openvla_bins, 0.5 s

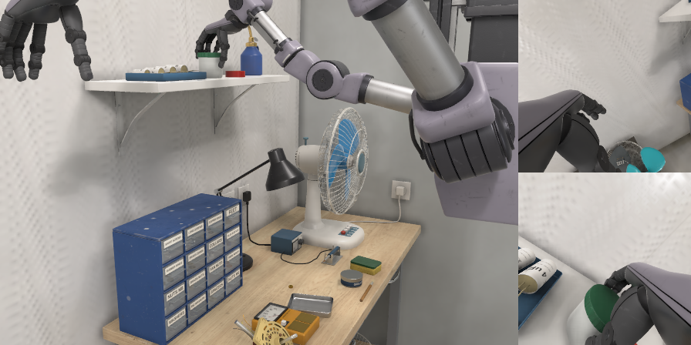R -142 -336 1422, -23 89 40, -75 -42 50, 70, tips 15 6 124, 24 91 125, 5 91 125, -14 85 122, -35 82 111. L -297 -146 701, 0 97 23, 91 9 -41, 96, tips 15 12 123, 26 -105 124, 5 -106 125, -16 -106 122, -40 -102 103. Base. Camera 729, 0 -97 -23

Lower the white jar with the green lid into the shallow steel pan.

130 116 123 128 128 128 144 128 129 128 128 125 128 128 125 128 128 127 128 128 127 128 128 128 128 128 128 128 255 128 128 128 128 128 128 128 128 128 128 128 128 128 128 128 128 128 128
